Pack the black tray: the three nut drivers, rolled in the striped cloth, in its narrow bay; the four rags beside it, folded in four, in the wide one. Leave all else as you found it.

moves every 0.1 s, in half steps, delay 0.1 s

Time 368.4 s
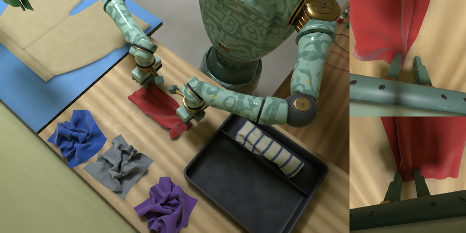C566 R480732389500600500436500423026e449667453 L522730350499600500577500564026e590663329

hold
hold
R500500500500500500497
hold
hold
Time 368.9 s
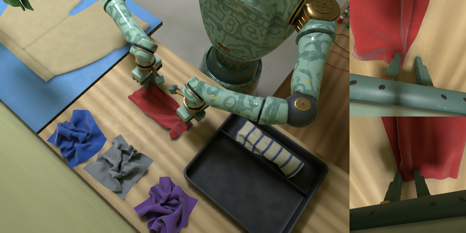C566 R481732389500600500436500423026e449667453 L522730350499600500577500564029e590663329

R500494500 L501496502
R500484500500500500503 L501486502
R501472502 L501474502499500498500
R501466502 L503466503
R501466502 L503468503
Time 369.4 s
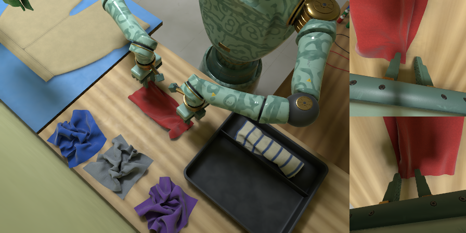C566 R481728389500600500436500423029e448665453 L522726351500600500577500564029e590661329

R501470502 L503470500
R501478502 L501478502
R501486502 L501484502
R500492500
hold
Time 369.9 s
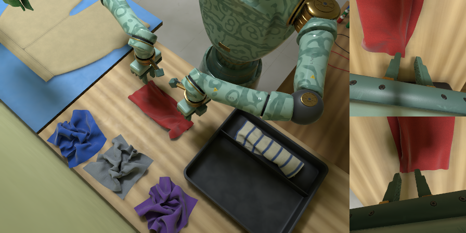C566 R481722389500600500436500424029e448661453 L522720351500600500577500564029e591656329

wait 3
R501500502
hold
R501500502
hold
hold
R498494504500502500500 L494500502500498500500
R495490509 L485504504500496500500
R492484515500504500500 L478508508500492500500
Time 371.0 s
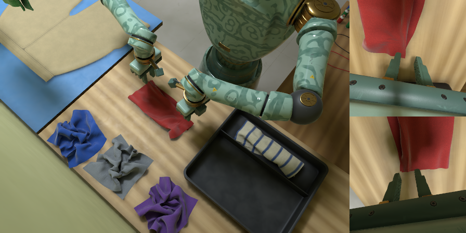C566 R480721390500600500435500424029e448660453 L521721351500600500576500565029e590656329

R489480517500508500500 L474510509500490500500
R485480520500508500500 L475510508498490501500
R485480523500508500500 L477512507498490501500
R485480523500508500500 L485512504498492501500
R485480523501508502500 L493512504500494500500
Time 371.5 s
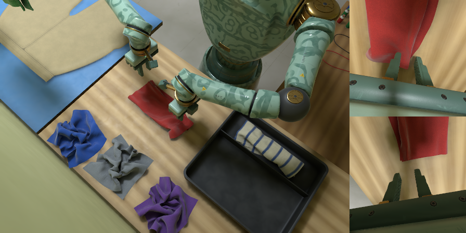C566 R477716395500600500430500429029e446657459 L515724353500600500570500572029e583658331

R485480523501508502500 L497514503
R482482523500508500500 L498516501
R482484523500506500500 L500514500
R485486520500506500500 L500512500
R490490516500506500500 L501510502
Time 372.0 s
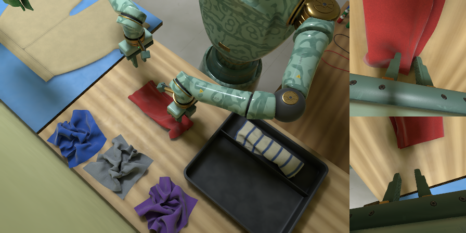C566 R472711401500600500424500434029e444653468 L514728353501600500568500573029e582661332

R493494511 L501508502
hold
hold
hold
L501498502500500500494
L503498503500500500489
